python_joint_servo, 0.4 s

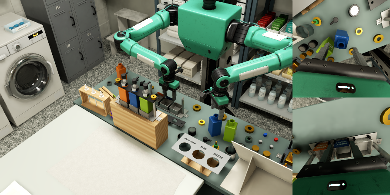R joints 85 16 -93 103 -95 86 -93, 501 32 54, 0 1 -100, 0 100 1, 54. L joints 122 59 -125 107 -77 79 6, 551 357 151, 0 0 -100, -59 -81 0, 72. Torso joints 619. Base. Camera 1535 810 1162, -56 -52 -65, -64 77 -7
right.servo_j([1.490, 0.274, -1.623, 1.791, -1.665, 1.506, -1.624])
right.gripper.move(0.054)
left.servo_j([2.130, 1.030, -2.178, 1.869, -1.336, 1.382, 0.101])
left.gripper.move(0.072)
torso.move(0.619)
base.move(0.000, 0.000, 0.000)

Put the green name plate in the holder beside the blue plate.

right.servo_j([1.579, 0.295, -1.544, 1.803, -1.557, 1.590, -1.637])
right.gripper.move(0.060)
